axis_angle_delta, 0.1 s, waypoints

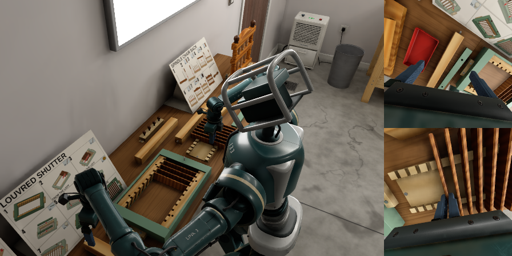R 330 -293 38, 0 0 -100, -1 -100 0, 6. L 410 413 186, 1 0 -100, 26 -97 0, 110. Base. Camera -104 829 1075, 34 -70 -63, -89 -46 3

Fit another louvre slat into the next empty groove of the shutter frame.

right position: 0.0 0.0 1.0; rotation: 0.11 0.99 -0.04 0.5; gripper: 0.0
left position: 0.0 0.0 0.0
base: -0.1 0.0 0.0
